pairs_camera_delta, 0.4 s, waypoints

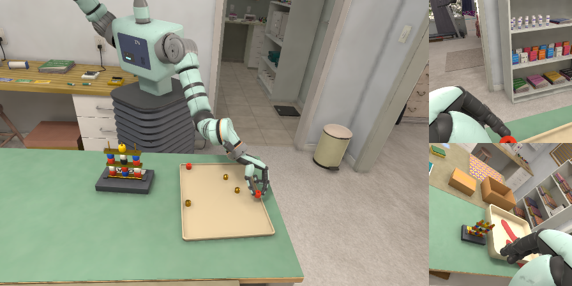R -506 -473 786, -9 84 53, -56 40 -73, 81, tips 13 -10 103, 18 89 104, 3 90 105. L 126 139 724, 4 99 -12, -98 2 -18, 6, tips 13 -25 104, 13 -52 106, 6 -37 58. Base. Camera 536, 9 -84 -53

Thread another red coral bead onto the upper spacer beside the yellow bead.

R: position x=+0 y=+0 z=+0 | L: position x=-65 y=-50 z=-13 rotation rx=+0.1 ry=-0.6 rz=-0.4 grip=-6 thumb thumb_x=+0 thumb_y=-6 thumb_z=-1 index index_x=+0 index_y=+5 index_z=-2 middle middle_x=+0 middle_y=+0 middle_z=-2 | base forward=+0 left=+0 turn_left=+0.0
